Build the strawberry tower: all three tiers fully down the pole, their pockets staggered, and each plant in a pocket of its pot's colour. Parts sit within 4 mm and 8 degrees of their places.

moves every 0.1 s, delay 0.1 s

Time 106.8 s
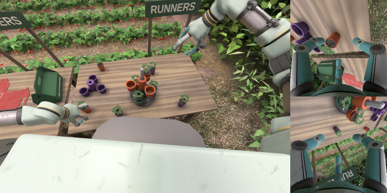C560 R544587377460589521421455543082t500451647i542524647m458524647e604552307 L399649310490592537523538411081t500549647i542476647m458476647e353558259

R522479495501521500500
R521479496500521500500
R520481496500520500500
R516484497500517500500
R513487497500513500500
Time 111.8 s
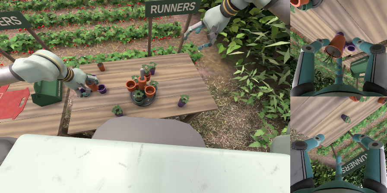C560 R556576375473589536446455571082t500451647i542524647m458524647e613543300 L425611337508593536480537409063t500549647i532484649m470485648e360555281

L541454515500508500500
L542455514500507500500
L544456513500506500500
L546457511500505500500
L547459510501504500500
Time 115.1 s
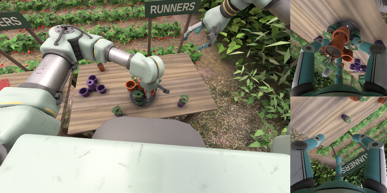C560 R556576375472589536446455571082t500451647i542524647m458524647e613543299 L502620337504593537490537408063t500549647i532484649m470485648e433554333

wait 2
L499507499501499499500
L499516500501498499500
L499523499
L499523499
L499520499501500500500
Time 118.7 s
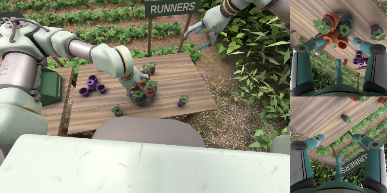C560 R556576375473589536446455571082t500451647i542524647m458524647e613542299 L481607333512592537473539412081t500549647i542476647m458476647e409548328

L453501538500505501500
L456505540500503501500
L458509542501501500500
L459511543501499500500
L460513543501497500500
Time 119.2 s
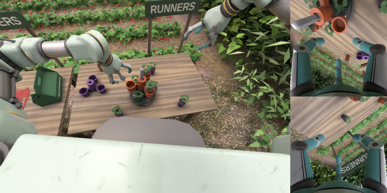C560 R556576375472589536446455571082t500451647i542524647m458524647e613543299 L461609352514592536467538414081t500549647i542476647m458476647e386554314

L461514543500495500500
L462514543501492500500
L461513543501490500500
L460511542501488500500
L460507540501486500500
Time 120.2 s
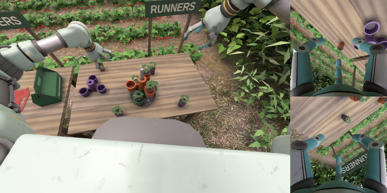C560 R556576375473589536446455571082t500451647i542524647m458524647e614543299 L430618385504592538492538408081t500549647i542476647m458476647e381560309

hold
L500499498
R500499499
R500503499e498504502 L500503499e503508502
R500510499e498512502 L500510499e503515502
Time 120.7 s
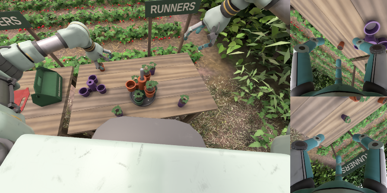C560 R556576375473589536446455571082t500451647i542524647m458524647e614543299 L430618385504592539492539408081t500549647i542476647m458476647e381560309

R500519498e498521502 L500519499e503523502
R500527498e498528502 L500526499e503528502
R500529499e498529502 L501529499e503530502
R500528499e498529502 L501528499e503529502
R500523499e498526502 L500524499e503526502
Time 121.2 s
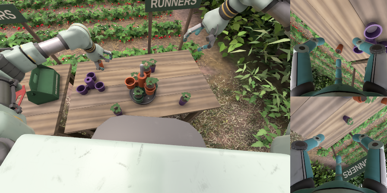C560 R556578375473589536446455571082t500451647i542524647m458524647e614543299 L430620385504592539492539408081t500549647i542476647m458476647e381562309

R500519498e498523502 L500519499e503522503
R500520498e498523502 L500519498e502523502
R500522498e498525502 L500521498e502525502
R500522499e497525503 L500522498e502526502
R500516499e497522503 L500517499e502523503
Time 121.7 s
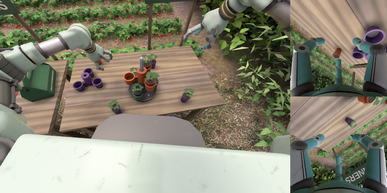C560 R556578375473589536446455571082t500451647i542524647m458524647e614543299 L430619385504592539492539408081t500549647i542476647m458476647e381562309

R500509499
L500502499
hold
hold
hold
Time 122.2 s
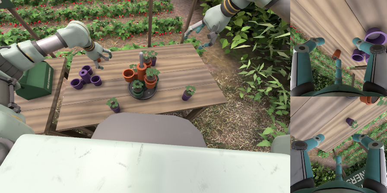C560 R556575375473589536446455571082t500451647i542524647m458524647e614542299 L430617385504592539492539408081t500549647i542476647m458476647e381560309

hold
L491500506502497500500
L480501514504493500500
L466502523507489500500
L458503529509488500500
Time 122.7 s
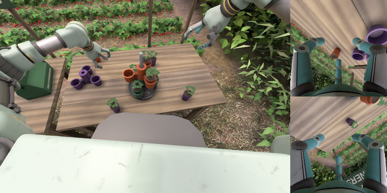C560 R556576375473589536446455571082t500451647i542524647m458524647e613542299 L425618388502591542497542409081t500549647i542476647m458476647e380561309

L453506535510487501500
L454509537510488501500
L464514533508491501500
L476516526507494501500
L489512515
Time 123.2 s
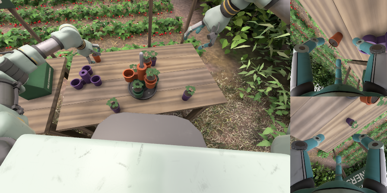C560 R556576375473589536446455571082t500451647i542524647m458524647e614542299 L406623405493584553513554417081t500549647i542476647m458476647e382566309

L496505506503498501500
hold
hold
hold
hold
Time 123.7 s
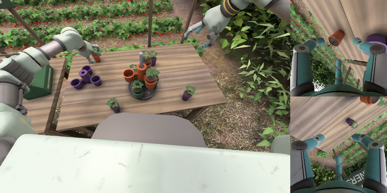C560 R556576375473589536446455571082t500451647i542524647m458524647e614542299 L404625407491583555514556418081t500549647i542476647m458476647e383567309

hold
L502499499
hold
L502499498
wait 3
L499506504
L498514510
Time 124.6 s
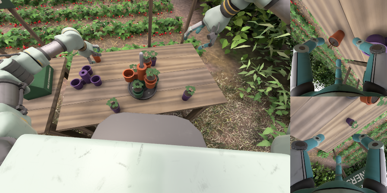C560 R556576375473589536446455571082t500451647i542524647m458524647e614542299 L405625407491583555514556418081t500549647i542476647m458476647e384568310

L497522515
L496523516
L497521515500500500500
L498518512
L499514509
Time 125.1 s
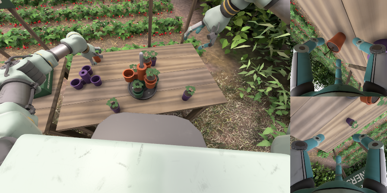C560 R556576375473589536446455571082t500451647i542524647m458524647e614542299 L403634414491583555514556418081t500549647i542476647m458476647e390572314

L499511507
hold
hold
hold
hold
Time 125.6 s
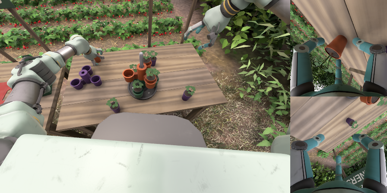C560 R556576375473589536446455571082t500451647i542524647m458524647e614542299 L403639417491583555514556418081t500549647i542476647m458476647e396574316

hold
hold
L500498498
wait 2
L500498499i492505500m508505500
Li492505501m507504501
Li492504501m507504501
Li493504501m507504501
Li492505500m508504500
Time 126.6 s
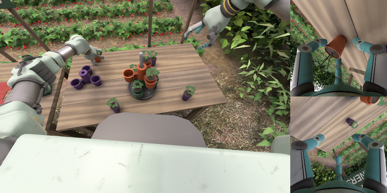C560 R556576375473589536446455571082t500451647i542524647m458524647e614542299 L403639417491583555514556418071t500549647i535480648m464479647e396574316

Li492505500m508505500
Li491505499m509505499
Li490505498m509504499
Li490504498
hold
Li491502498m509502498
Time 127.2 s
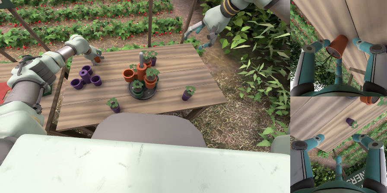C560 R556576375473589536446455571082t500451647i542524647m458524647e613542299 L403639417491583555514556418063t500549647i530484648m469484648e396574316

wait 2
L500489497
L501477497
L504464494500503500500
L511458489500507500500e483478494
L518455480500511500500e477478490
L525454473500514500500
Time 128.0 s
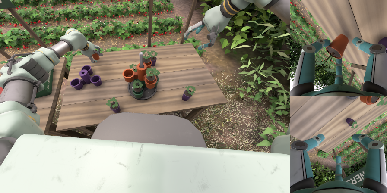C560 R556576375473589536446455571082t500451647i542524647m458524647e614542299 L405627415494583555509556418063t500549647i530485648m469484648e388567313

L531457468500516500500
L534460465500516500500
L536462464500516500500
L536464463500517500500
L537466462499517499500
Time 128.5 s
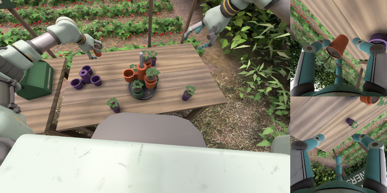C560 R556576375473589536446455571082t500451647i542524647m458524647e614542299 L418611402505583556491556418063t500549647i530485648m469484648e379561308

L538468461499517499500
L540470460499518499500
L540473460500518500500
L541475459500518500500
L541477459500518500500
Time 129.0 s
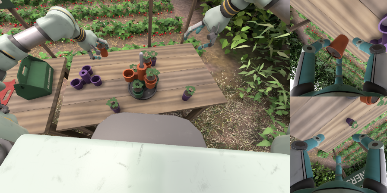C560 R556576375473589536446455571082t500451647i542524647m458524647e614542299 L437596383522583551467556424063t500549647i530485648m469484648e374555303

L541479458500519500500
L541482458500519500500
L542486457499519500500
L543490458499519499500
L543499458499520499500
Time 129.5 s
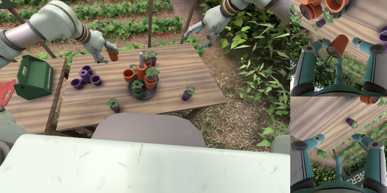C560 R556576375473589536446455571082t500451647i542524647m458524647e614542299 L454589366534583544449556435063t500549647i530485648m469484648e374552304

L540507460500520499500
L530516469500517500500
L519520480500513500500
L508516491
hold
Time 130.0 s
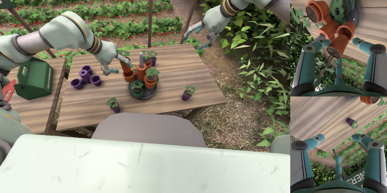C560 R556576375473589536446455571082t500451647i542524647m458524647e613542299 L470593350545583533433556451063t500549647i530485648m469484648e378555307

L500501498500501500500
hold
hold
L500506501
L499515502
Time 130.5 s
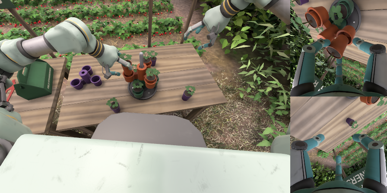C560 R556576375473589536446455571082t500451647i542524647m458524647e613542299 L470595349546583531431556453063t500549647i530485648m469484648e378556307

L499522502501500499500
L500522500
L500520499
L500517498
L500514498
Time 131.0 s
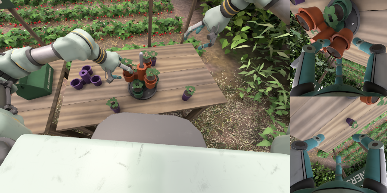C560 R556576375473589536446455571082t500451647i542524647m458524647e613542299 L470605350547583532432556453063t500549647i530485648m469484648e378563306

L500510499
L500506499
hold
hold
hold
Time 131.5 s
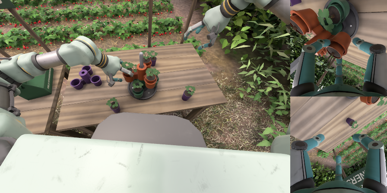C560 R556576375473589536446455571082t500451647i542524647m458524647e613542299 L470609350547582532432557454063t500549647i530485648m469484648e378565305

hold
hold
L500499499
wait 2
Li509495500m491495500
hold
Li510495500m490495500
L500499499i507495499m494496499
Li502497499m499498499
Li499498499m502499499
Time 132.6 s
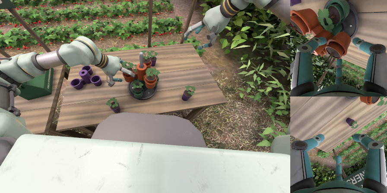C560 R556576375473589536446455571082t500451647i542524647m458524647e613542299 L470609350547583532432556454078t500549647i541479648m459479648e378565305

Li498500499
Li499500499
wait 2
L494489495t500498500i502499500m499499499
L488478490
L480465485
L476459483500500501500m499499500
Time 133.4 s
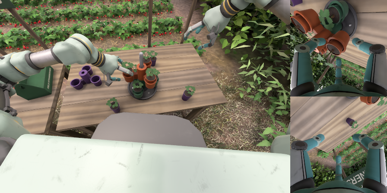C560 R556576375472589536446455571082t500451647i542524647m458524647e613542299 L467603348546583532432556453077t500547647i540477647m460477646e374561302

L468460484499498502500
L461467488498496503500
L451480495496494504500
L444490502496493504500
L440500509496492504500
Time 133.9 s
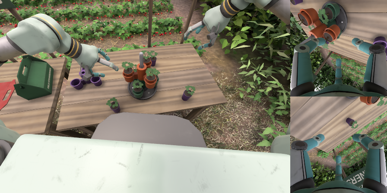C560 R556576375472589536446455571082t500451647i542524647m458524647e613542300 L450591344541585532432552448078t500547647i541477647m460477647e366552293

L440507512496492505500
L442514515496492505500
L444517517496493505500
L446520520496493505500
L447523521495493505500
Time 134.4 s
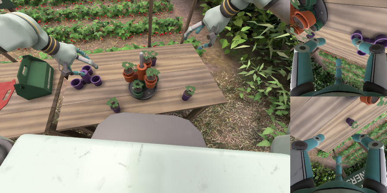C560 R556576375473589536446455571082t500451647i542524647m458524647e614542300 L423596351532590531436544437078t500547647i541477647m460477647e359551280

L449526522495493505500
L451529523496494505500
L455532525496494505500
L458534525496494504500
L468531522496495504500e510510518
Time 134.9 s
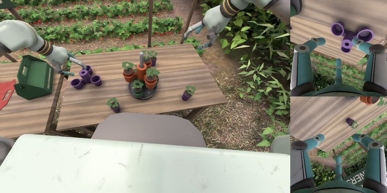C560 R556576375473589536446455571082t500451647i542524647m458524647e614542300 L401610362523594526440535428078t500547647i541477647m459477647e359554280

L479526516497496503500e509506516
L491515509e507505512
L497506503e504503507
hold
hold
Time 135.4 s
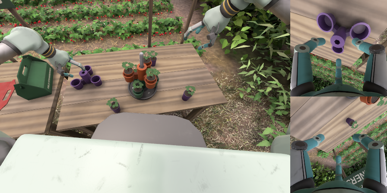C560 R556576375473589536446455571082t500451647i542524647m458524647e614542299 L393619368519595524442530424078t500547647i541477647m459477647e362557285

hold
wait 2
L501497499
L502497500
hold
hold
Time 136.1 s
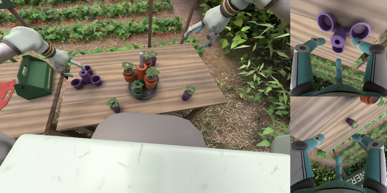C560 R556576375473589536446455571082t500451647i542524647m458524647e614542299 L393619368519595524442531424078t500547647i541477647m459477647e362557286

hold
L502509501
L504521503
L506529504
L506528505501500500500
L505523504
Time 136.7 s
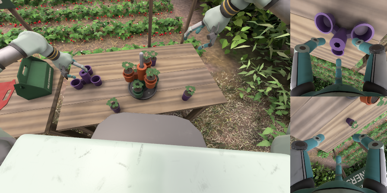C560 R556576375473589536446455571082t500451647i542524647m458524647e614542300 L394626369519595524442530424078t500547647i541477647m459477647e364560288

L504517503
L503509501
L502503500
hold
hold
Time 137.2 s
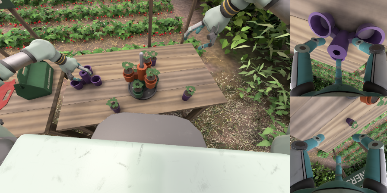C560 R556576375473589536446455571082t500451647i542524647m458524647e614542299 L396633371519595525442531425078t500547647i541477647m459477647e365563289

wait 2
Lt500492500i493504500m507504500
Lt500488500i489506500m510506500
Lt500488500i489506500m510506500
Lt500488500i489506500m511506500
Lt500487500i489506500m511506500
